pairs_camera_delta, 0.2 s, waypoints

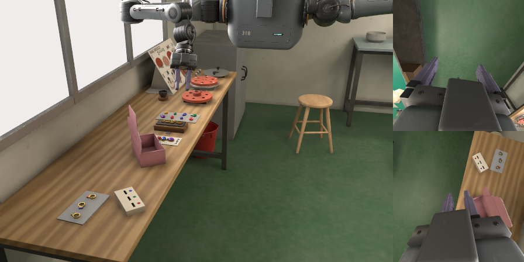R -52 -164 1381, -4 99 -16, -98 -7 -18, 28. L 832 -67 1318, 1 91 42, -96 -12 27, 94. Base. Camera 767, -1 -91 -42

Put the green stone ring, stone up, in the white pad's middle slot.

R: position x=+0 y=+0 z=+0 | L: position x=+0 y=+0 z=+0 | base forward=+2 left=-3 turn_left=-1.1
